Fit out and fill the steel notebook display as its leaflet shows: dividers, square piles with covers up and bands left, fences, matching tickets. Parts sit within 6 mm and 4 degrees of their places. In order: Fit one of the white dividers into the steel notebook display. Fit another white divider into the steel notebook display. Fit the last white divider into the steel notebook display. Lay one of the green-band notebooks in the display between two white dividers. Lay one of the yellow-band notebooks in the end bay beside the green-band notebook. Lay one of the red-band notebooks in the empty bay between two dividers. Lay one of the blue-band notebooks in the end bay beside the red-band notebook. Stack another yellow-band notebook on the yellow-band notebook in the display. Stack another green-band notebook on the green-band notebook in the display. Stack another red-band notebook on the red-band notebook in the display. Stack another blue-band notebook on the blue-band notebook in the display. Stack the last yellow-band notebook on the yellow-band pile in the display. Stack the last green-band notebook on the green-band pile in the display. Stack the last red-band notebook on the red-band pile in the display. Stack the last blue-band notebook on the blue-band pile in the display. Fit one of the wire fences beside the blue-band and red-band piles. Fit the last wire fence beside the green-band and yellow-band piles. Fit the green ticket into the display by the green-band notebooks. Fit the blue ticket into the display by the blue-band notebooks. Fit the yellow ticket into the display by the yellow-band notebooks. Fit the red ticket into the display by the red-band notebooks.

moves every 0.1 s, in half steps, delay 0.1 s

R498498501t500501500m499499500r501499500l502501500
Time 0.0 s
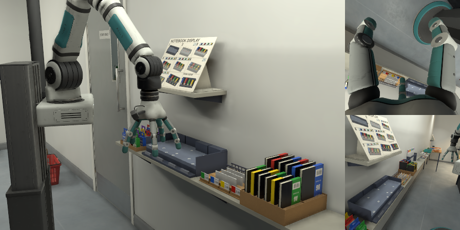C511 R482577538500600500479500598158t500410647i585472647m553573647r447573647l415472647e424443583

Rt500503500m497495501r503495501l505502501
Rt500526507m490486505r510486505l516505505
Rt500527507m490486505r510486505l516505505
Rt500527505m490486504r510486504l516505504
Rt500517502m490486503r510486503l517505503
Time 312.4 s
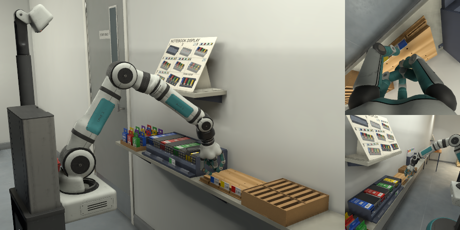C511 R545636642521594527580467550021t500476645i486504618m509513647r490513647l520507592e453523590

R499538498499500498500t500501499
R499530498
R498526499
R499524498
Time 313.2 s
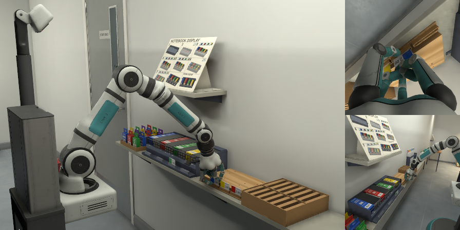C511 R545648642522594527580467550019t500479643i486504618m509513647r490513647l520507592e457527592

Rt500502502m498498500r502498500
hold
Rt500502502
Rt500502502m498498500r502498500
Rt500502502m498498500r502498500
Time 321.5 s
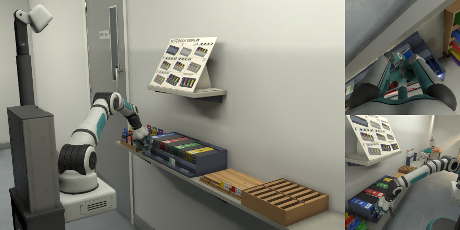C511 R461644762532591525577460549002t500497643i486504618m507510648r494510648l520507592e424559649

R502504493513500503500t500507495
R505506495511500501500t500508495
R503504497507500502500t500508495
hold
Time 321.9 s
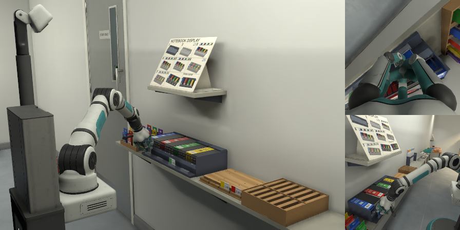C511 R461646761530589533578457545003t500497642i486504618m507511648r494511648l520507592e425554646

Rt500507496
hold
Rt500491505m500499500r501500500
Rt500496502m501501500r499501500
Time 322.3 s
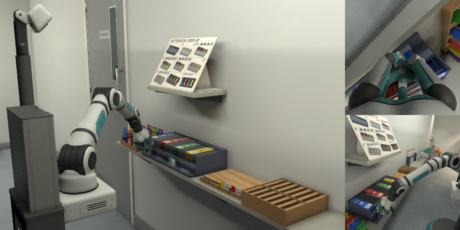C511 R461646761529589534578457545003t500497643i486504618m507511648r494511648l520507592e425553646

Rt500496501m502502500r498502500
R501498498t500495501
Rr499501500
Rm500500499r500500499
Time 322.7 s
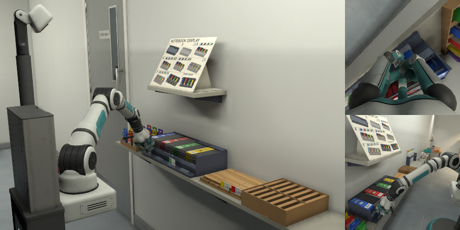C511 R462646762529589534578457545008t500493644i486504618m509512648r492512648l520507592e426554646

Rt500496501
Rt500496501r499502500
Rt500496501
Rt500496501r498503501
Rt500496501r498504502
Rt500496501r499503501
hold
R501496498t500488502r501500500
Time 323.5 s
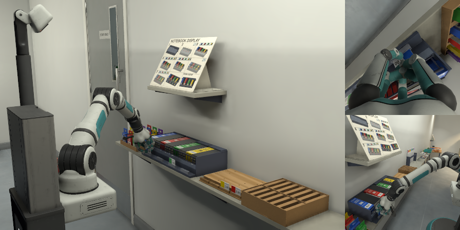C511 R462646761530589534578457545011t500489643i486504618m508512647r492512647l520507592e425554646

R501488498t500488502r501500501
R499482498t500488501
R497484497t500492500
Rt500498499r499500500
